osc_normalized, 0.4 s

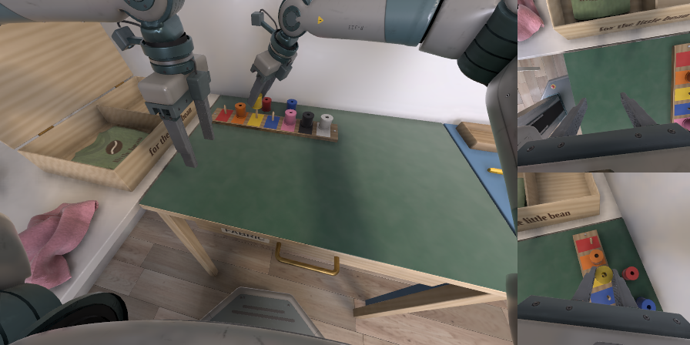R 709 90 882, 25 40 -88, 85 -53 0, 36. L 428 177 913, 0 0 -100, 99 -12 0, 80. Base. Camera 132 11 1194, 64 8 -76, 12 -99 0

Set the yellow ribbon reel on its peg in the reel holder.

[0.002, 0.001, -0.034, 0.000, 0.000, 0.000, 0.49, 0.000, 0.000, 0.000, 0.000, 0.000, 0.000, -0.25, 0.000, 0.000, 0.000]
